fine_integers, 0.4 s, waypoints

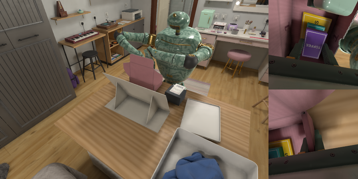R 477 -211 21, 43 1 -90, 1 -100 0, 9. L 437 -77 83, -1 1 -100, -100 0 1, 50. Base. Camera 1296 396 727, -63 -46 -62, -57 82 -2
47720,-21068,2087,-30604,-113,-6922,930,43694,-7705,8273,-22239,22167,241,4959,0,0,0

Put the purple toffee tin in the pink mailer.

47779,-21111,1509,-30559,-71,-7127,759,43828,-7911,5253,-22268,22188,104,4675,-2,-4,0
